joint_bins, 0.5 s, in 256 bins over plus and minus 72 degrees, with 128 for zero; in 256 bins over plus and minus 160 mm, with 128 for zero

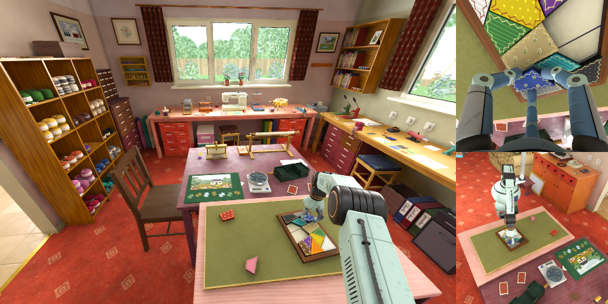R joints 25 66 53 3 58 -74, 607 -282 54, 1 1 -100, 67 74 1, 38, tips 0 -27 146, 22 13 146, -25 14 146. Torso joints 317. Base. Head -6 30. Camera 58 201 794, 86 -9 -50, -10 -99 0

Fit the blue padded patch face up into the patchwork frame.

128 129 128 128 127 128 42 128 128 128 128 128 128 128 128 128 128 128 128 128 128 128
